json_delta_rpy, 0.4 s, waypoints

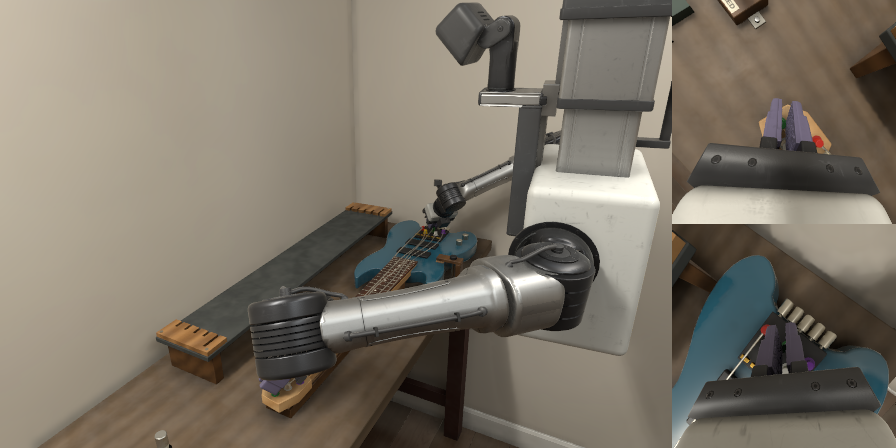R 423 -611 963, 44 -51 -74, -76 -65 0, 9. L 510 283 962, 52 42 -74, 62 -78 0, 9. Base. Camera 41 924 1619, 40 -83 -39, -91 -42 -4

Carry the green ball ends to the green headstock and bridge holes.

{"right": {"position": {"x": -1.1, "y": 0.2, "z": -4.7}, "rotation": {"roll": 0.1, "pitch": 0.3, "yaw": 0.0}, "grip": 0.00}, "left": {"position": {"x": -1.0, "y": 0.1, "z": -3.7}, "rotation": {"roll": 0.0, "pitch": 0.3, "yaw": 0.0}, "grip": 0.00}, "base": {"forward": 0.0, "left": 0.2, "turn_left": 0.0}}
